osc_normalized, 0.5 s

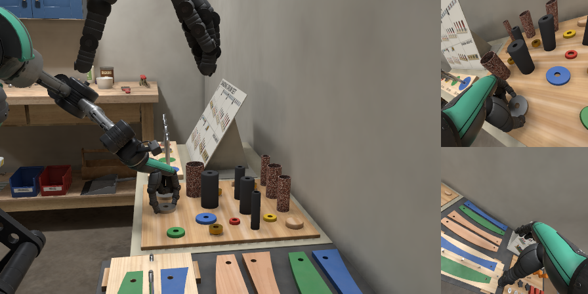R 416 -385 414, 0 0 -100, 100 0 0, 96, tips 15 -12 123, 21 106 124, 4 106 125, -13 107 122, -28 104 102. L 424 182 15, 10 -10 -99, -71 -70 -1, 28, tips 15 -15 124, 15 -74 125, 6 -43 70, -10 -40 62, -21 -40 56. Base. Camera 439 -808 445, 12 95 -27, 99 -12 1

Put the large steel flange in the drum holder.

[0.000, 0.000, 0.000, 0.000, 0.000, 0.000, -1.00, 0.000, 0.000, 0.000, 0.000, 0.000, 0.000, 0.000, 0.000, 0.000, 0.000, 0.000, 0.000, 0.000, 0.000, 0.000, 0.002, 0.020, 0.229, 0.000, 0.000, 0.000, 0.73, 0.000, 0.000, 0.000, 0.000, 0.000, 0.000, 0.000, 0.000, -0.022, 0.001, -0.006, -0.019, -0.004, 0.001, -0.012, 0.000, 0.000, 0.000]
